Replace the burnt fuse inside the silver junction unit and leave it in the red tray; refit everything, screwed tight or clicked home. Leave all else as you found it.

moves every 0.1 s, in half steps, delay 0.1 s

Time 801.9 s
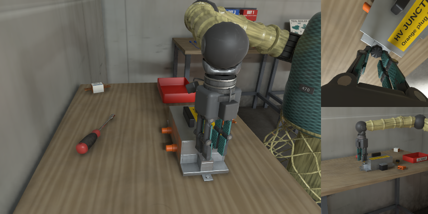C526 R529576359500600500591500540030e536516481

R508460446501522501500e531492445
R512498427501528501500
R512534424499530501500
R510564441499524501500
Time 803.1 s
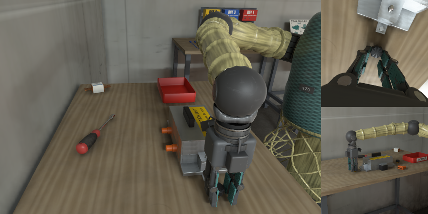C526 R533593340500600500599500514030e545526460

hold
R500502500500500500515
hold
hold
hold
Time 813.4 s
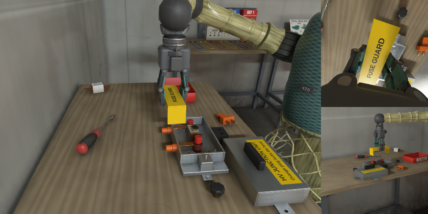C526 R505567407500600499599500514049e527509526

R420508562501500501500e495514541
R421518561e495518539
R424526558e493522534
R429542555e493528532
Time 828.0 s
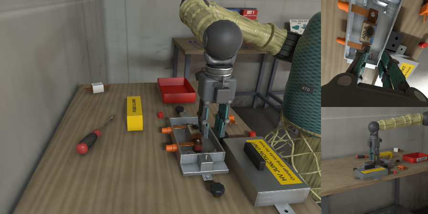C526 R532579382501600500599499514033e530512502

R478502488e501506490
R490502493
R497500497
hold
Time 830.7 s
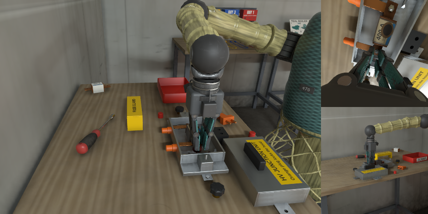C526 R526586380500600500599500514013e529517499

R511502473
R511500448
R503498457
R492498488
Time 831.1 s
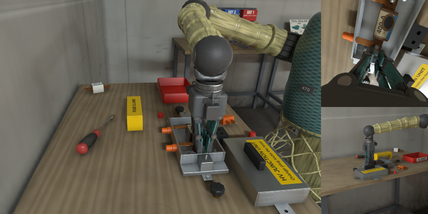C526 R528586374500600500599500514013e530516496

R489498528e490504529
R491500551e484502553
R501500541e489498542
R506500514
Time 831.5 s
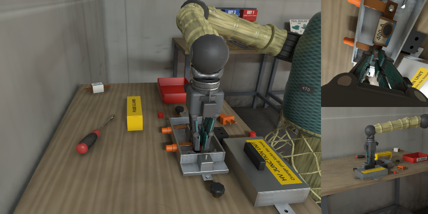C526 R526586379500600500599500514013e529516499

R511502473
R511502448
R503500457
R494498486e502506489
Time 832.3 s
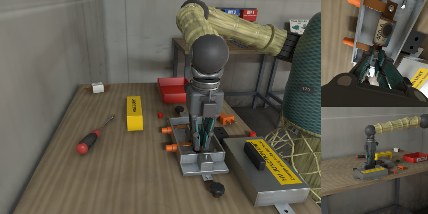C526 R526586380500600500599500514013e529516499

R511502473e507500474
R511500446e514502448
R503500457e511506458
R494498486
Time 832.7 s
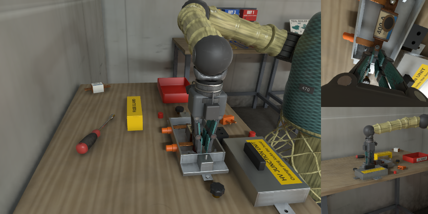C526 R527586374500600500599500514013e530516496

R489496528
R491498551
R501500541
R505500515e495502514
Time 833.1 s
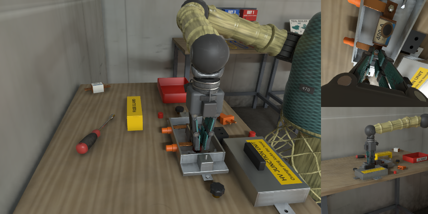C526 R526586380500600500599500514013e530516499

R511502473e504510474
R510504447e513506450
R503500457e511504458
R494496486
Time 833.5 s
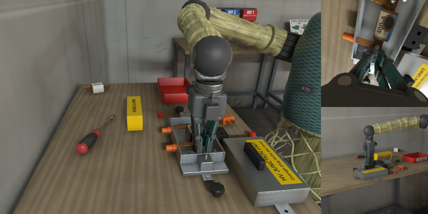C526 R527586374500600500599500514013e530516496

R489496528
R491500551
R501500541e489498542
R505500515
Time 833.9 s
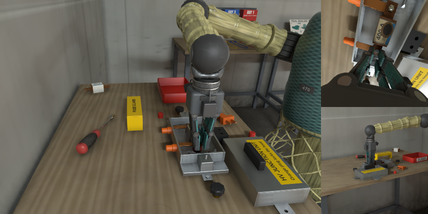C526 R526586379500600500599500514013e529516499

R510504474
R513502447
R503498457e511508458
R492496488
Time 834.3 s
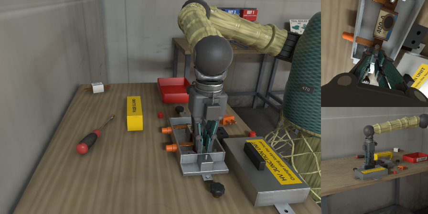C526 R528586374500600500599500514013e530516496

R487498529
R491498551
R501500541
R505502515e495502514
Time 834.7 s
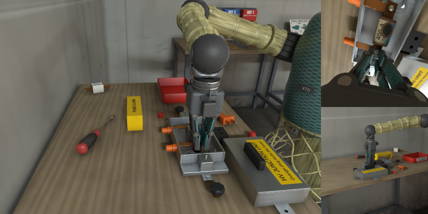C526 R526586379500600500599500514013e530516499

R510504474e504508474
R513502447e511508448
R503498457
R492496488
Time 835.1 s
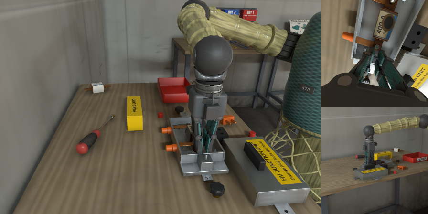C526 R528586374500600500599500514013e530517496

R489496528
R491498551
R501500541e489498542
R506502514
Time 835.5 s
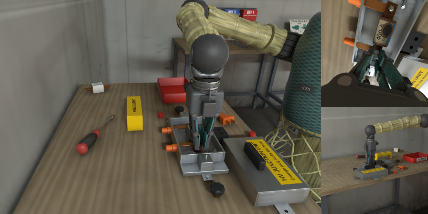C526 R526586380500600500599500514013e529516499

R511504473
R513502447
R505498456e511508458
R492496488
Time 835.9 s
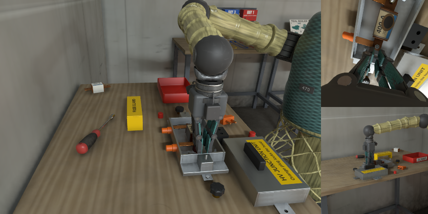C526 R528586374500600500599500514013e530516496

R486498528
R490498553
R502500542
R506502514e495504514
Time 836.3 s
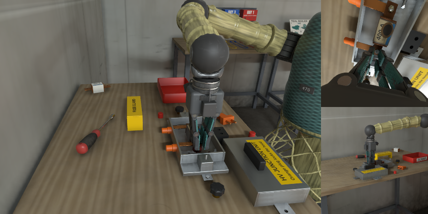C526 R526586380500600500599500514013e530516499

R511504473e504510474
R511504448e511508448
R505498456
R496494480
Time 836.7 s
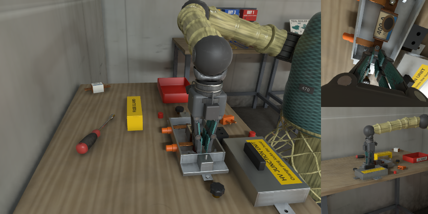C526 R527586374500600501599500514013e530517496

hold
R496498502
hold
hold
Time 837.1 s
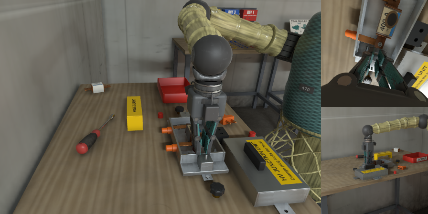C526 R526586373500600500599500514013e531517494

R497500530
R494502554e486496555
R499500543e488502543
R506502514e498500511
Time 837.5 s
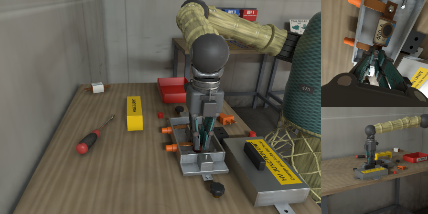C526 R526586380500600499599500514013e529516499

R511504473e507502471
R511500448e513504447
R505498456
R496496486
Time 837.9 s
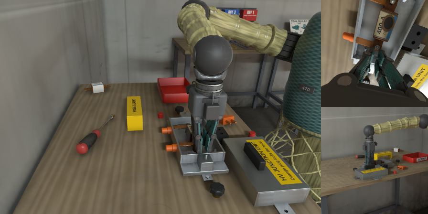C526 R527586374500600500599500514013e530517496

R490498529
R490500553
R499500540e489500542
R505502512
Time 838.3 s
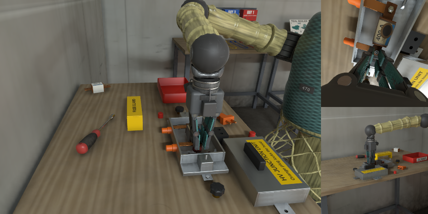C526 R526586380500600500599500514013e530515499

R508504473
R510502447
R505498459
R495496488
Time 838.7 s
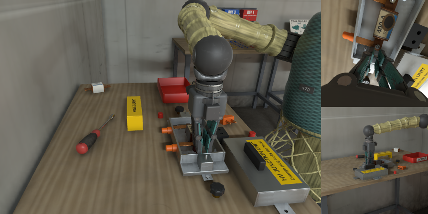C526 R527586374500600500599500514013e530516495

R490496529e490504529
R491500551e484502553
R499502540
R505500512
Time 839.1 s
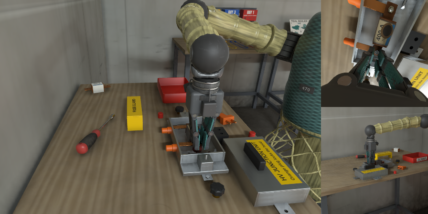C526 R526586380500600500599500514013e529516499

R510502474
R510502447
R505500456e511508458
R496496486
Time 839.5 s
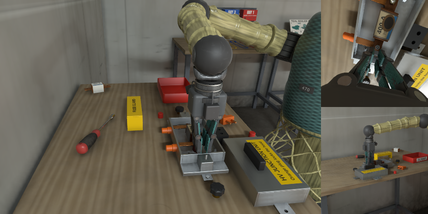C526 R527586374500600500599500514013e530516496

R490496529
R490498553
R499502540e488500540
R505502512
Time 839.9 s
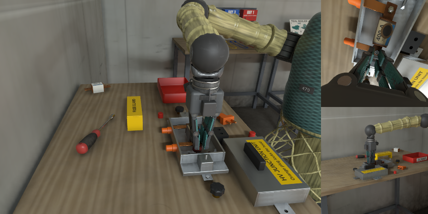C526 R526586380500600500599500514013e530516499

R510504471
R513502447
R505498459
R495496488e502506489
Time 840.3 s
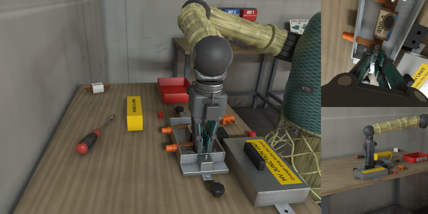C526 R528586374500600500599500514013e530516495

R490496529e490504529
R490500553e486498555
R499500540
R505500512
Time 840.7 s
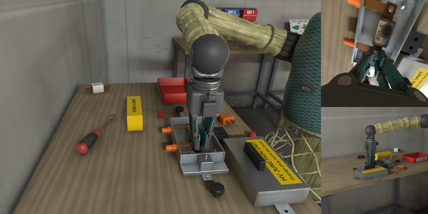C526 R526586380500600500599500514013e529516499

R510502471
R510502447
R503500457e509508460
R495498488
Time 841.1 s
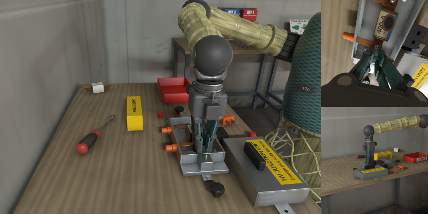C526 R527586374500600500599500514013e530516495

R490496529
R491498551
R501500541e489498542
R505502512e495504514
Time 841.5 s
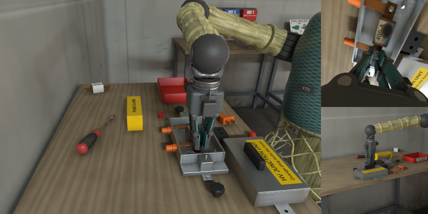C526 R526586380500600500599500514013e530516499

R508504473e506506473
R511502446500500500504e513506447
R506496457
R499490483
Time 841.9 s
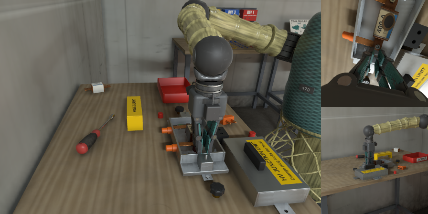C526 R528586373500600500599500514016e530517496

R496492507
R497496516
R497500521
R499500526
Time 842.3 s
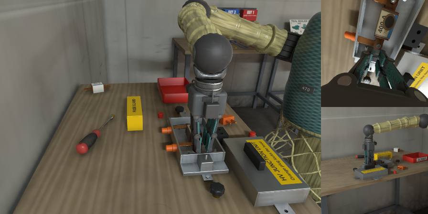C526 R527585375500600500599500514017e530516495

R498500517
R499500507
hold
R501500499501500499483
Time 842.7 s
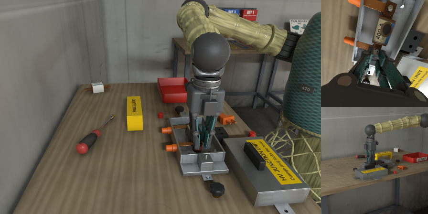C526 R526585378500600500599500514017e530515499

hold
hold
hold
hold
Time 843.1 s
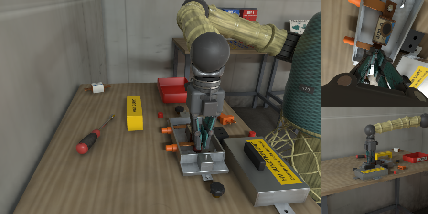C526 R526585378500600500599500514009e530515498

hold
hold
hold
R506500503499458501500e495512506
R510498504499422501500e490524508
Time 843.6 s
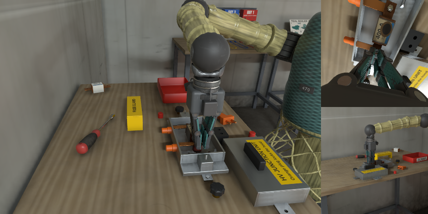C526 R526585378500600500599500514009e530515498

R507494504500442500500
R501492501500478500500
hold
R500496500
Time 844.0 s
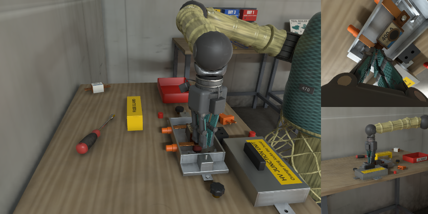C526 R528584378500600500587500550009e529518500

hold
hold
R505480515500502500500
R512464535500506500500
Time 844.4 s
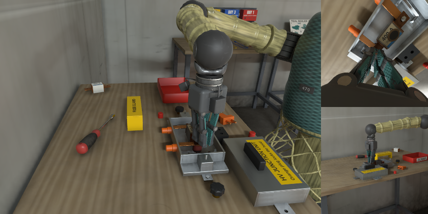C526 R528584379500600500587500550009e529518500

R522468565500510500500e493476564
R533484589501514499500e490482585
R534496600501516499500e491486597
R535498602501516499500e494488597
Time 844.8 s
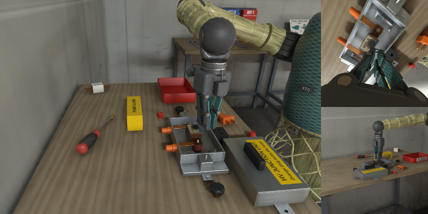C526 R533578394499600499591501542009e528513513

R537500603501516499500e498490598
R537500603501516499500e502490596
R537500603501516499500e505494596
R535502602503516497500e508496596
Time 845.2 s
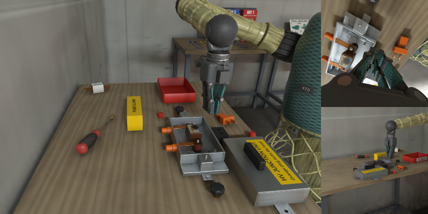C526 R540578416499600499595501531009e527510534

R535506602503514497500e511502596
R534514600501514499500e513506596
R533528597501516499500e513516590
R530542589501514499500
